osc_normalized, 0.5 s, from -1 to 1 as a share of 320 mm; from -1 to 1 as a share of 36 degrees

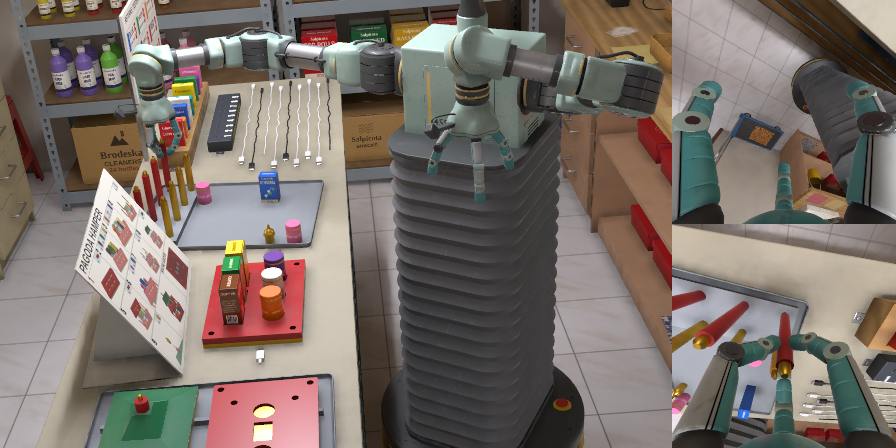R 202 -784 133, 0 0 -100, -99 -14 0, 12, tips 0 -13 146, 13 7 146, -13 7 146. L 422 161 329, 0 0 -100, 0 -100 0, 142, tips 0 82 147, 71 -41 147, -71 -41 147. Base. Camera 1888 768 1124, -74 -46 -49, -49 87 -8

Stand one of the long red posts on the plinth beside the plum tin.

[0.046, 0.261, 0.124, 0.000, 0.000, 0.000, 1.00, 0.000, 0.000, 0.000, 0.000, 0.000, 0.000, 0.000, 0.000, 0.000, 0.000, 0.000, 0.000, 0.000, 0.000, 0.000, -1.00, 0.000, 0.000, 0.000, 0.000, 0.000, 0.000, 0.000, 0.000, 0.000, 0.000, 0.000, 0.000]
